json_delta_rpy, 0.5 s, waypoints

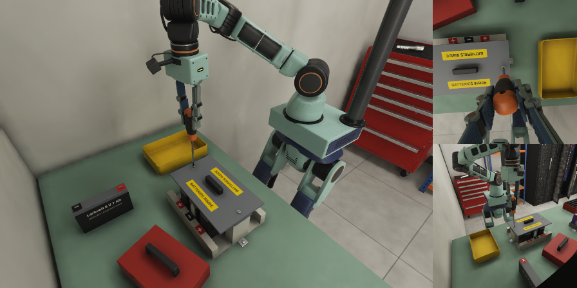R 492 -32 288, -1 -1 -100, 25 -97 1, 31. Base. Camera 747 485 636, -44 -66 -61, -83 55 0

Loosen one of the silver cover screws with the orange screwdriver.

{"arm": {"position": {"x": 1.9, "y": -2.2, "z": -2.0}, "rotation": {"roll": 0.3, "pitch": 0.0, "yaw": 16.6}, "grip": 0.00}, "base": {"forward": -0.1, "left": 0.1, "turn_left": 0.0}}
